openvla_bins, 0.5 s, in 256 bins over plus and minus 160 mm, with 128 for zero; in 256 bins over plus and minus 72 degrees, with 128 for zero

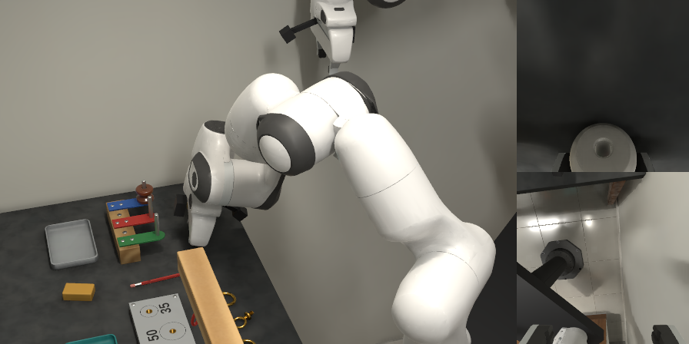R 151 -244 1882, -3 85 52, -19 -52 83, 80. L -146 128 1918, -25 79 57, 10 60 -79, 39. Camera 1153, 0 -85 -53

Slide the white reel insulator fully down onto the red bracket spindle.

128 128 128 128 128 128 255 129 105 113 127 127 132 1
